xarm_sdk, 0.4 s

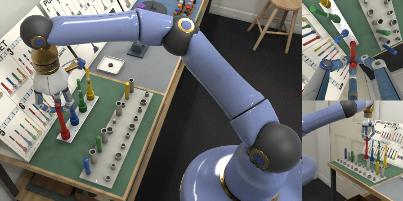R 625 -4 164, 1 0 -100, -47 88 0, 12, tips 0 -13 147, 13 7 147, -12 8 146. Base. Camera 257 420 801, 15 -64 -75, -95 -31 7
arm.set_servo_cartesian([625.1, -4.4, 164.0, -179.9, 0.4, -152.0])
arm.set_gripper_position(71)
arm.move_thumb(0.0, -12.9, 146.7)
arm.move_index(12.7, 7.0, 146.8)
arm.move_middle(-12.2, 7.6, 146.2)
base.move(0.0, 0.0, 0.0)

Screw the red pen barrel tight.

arm.set_servo_cartesian([623.6, -3.9, 163.1, -179.8, 0.4, -197.8])
arm.set_gripper_position(0)
arm.move_thumb(0.0, -3.6, 142.0)
arm.move_index(1.3, 0.8, 140.4)
arm.move_middle(-2.8, 2.1, 140.8)
